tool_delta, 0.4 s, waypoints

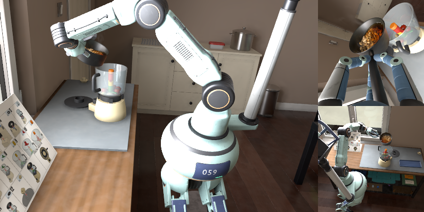R -324 306 1292, 5 41 91, -6 91 -41, 13, tips 0 -9 143, 12 9 145, -15 11 146. Base. Camera 694, 3 39 92, 100 -9 0

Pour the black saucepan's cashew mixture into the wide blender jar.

R507493496507493515511t498511494i461481461m543480454 B500500500
